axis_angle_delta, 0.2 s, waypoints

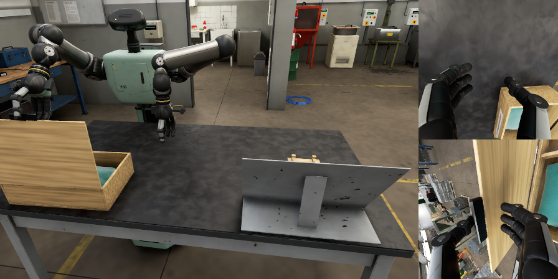R 775 -58 354, 71 4 -70, -70 -2 -71, 46, tips 0 -33 145, 23 31 146, 0 31 146, -23 31 146. L 438 262 142, 13 0 -99, 99 2 13, 61, tips 0 40 145, 23 -37 146, 0 -39 146, -23 -37 146. Base. Camera 1438 640 666, -87 -16 -46, -16 99 -3

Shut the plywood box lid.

right position: 0.1 0.1 -0.1; rotation: -0.33 0.86 0.39 0.2; gripper: 4.6; thumb: 0.0 -0.1 0.0; index: 0.0 0.0 0.0; middle: 0.0 0.1 0.0; ring: 0.0 0.1 0.0
left position: 0.1 0.1 -0.1; gripper: 6.1; thumb: 0.0 0.0 0.0; index: 0.0 -0.1 0.0; middle: 0.0 0.0 0.0; ring: 0.0 0.0 0.0
base: 0.0 0.0 0.0
